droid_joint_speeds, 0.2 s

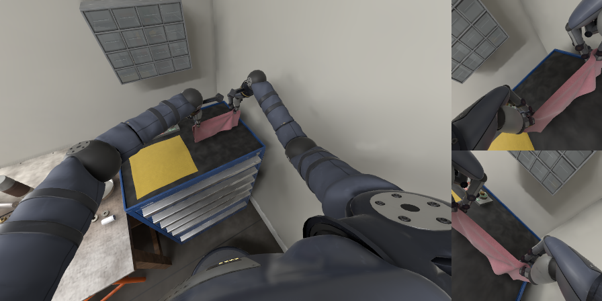R joints 50 24 -19 65 38 -73 -11, 710 -284 1087, 0 0 -100, 96 30 0, 0, tips 15 38 125, 25 50 126, 6 50 126, -10 42 56, -22 42 51. L joints 77 -5 -85 52 43 -68 63, 681 -89 1087, 0 0 -100, -100 1 0, 0, tips 16 -37 126, 24 -48 125, 8 -48 126, -10 -43 56, -22 -42 51. Torso joints 873. Base. Head -20 52. Camera 122 -26 1577, 58 -21 -79, -34 -94 0

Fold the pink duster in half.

[-0.61, 0.22, 0.12, 0.70, 0.04, -0.01, 0.17, 1.00, 0.000, 0.000, 0.000, 0.000, 0.000, 0.000, 0.000, 0.000, 0.000, 0.000, 0.000, 0.000, 0.000, 0.000, 0.000, -0.24, 0.19, -0.13, 0.67, -0.30, -0.21, 0.50, 1.00, 0.000, 0.000, 0.000, 0.000, 0.000, 0.000, 0.000, 0.000, 0.000, 0.000, 0.000, 0.000, 0.000, 0.000, 0.000, 0.000, 0.000, 0.000, 0.00, 0.00, 0.00]
